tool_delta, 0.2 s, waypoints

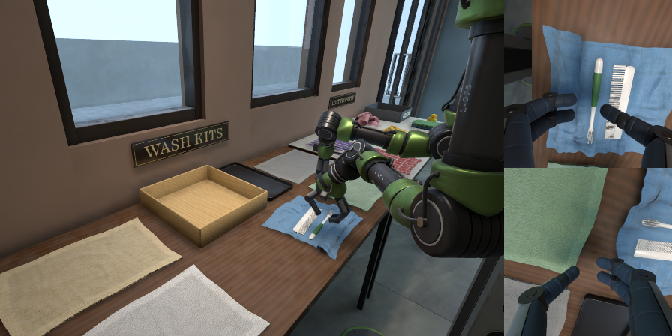R 289 464 977, 0 100 0, -33 0 -94, 24, tips 0 -21 145, 12 21 147, -12 20 146. L 248 490 736, -1 100 1, -82 -2 57, 30, tips 0 24 130, 12 -23 131, -12 -24 131. Base. Camera 546, 2 41 91, 100 -4 0

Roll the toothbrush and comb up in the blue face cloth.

R500500500500500500501t500499500i500500500m500500500 L495503503500500500493t500497499i500502500m500503499 B500500500
